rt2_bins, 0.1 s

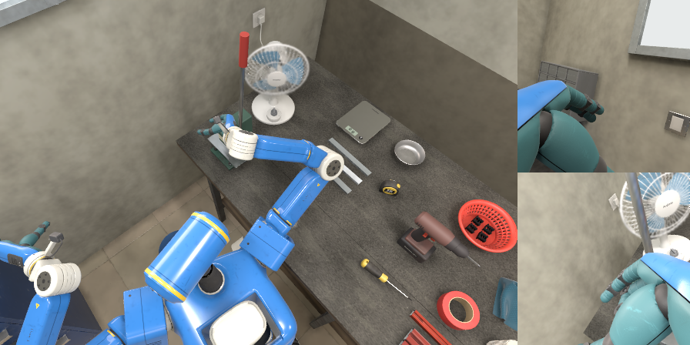R 451 -235 1339, 70 55 -46, 48 -83 -28, 39, tips 15 9 124, 15 81 125, 6 44 75. L 413 352 1364, 89 -13 -44, -30 -89 -34, 96, tips 15 12 123, 21 -106 124, 4 -106 125. Base. Camera -177 -12 2161, 41 -28 -87, -56 -83 0

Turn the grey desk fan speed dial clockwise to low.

0 125 121 123 139 134 122 197 128 141 127 129 116 126 128 128 125 128 128 128 128 128 128 0 128 128 128 128 128 128 128 128 128 128 128 128
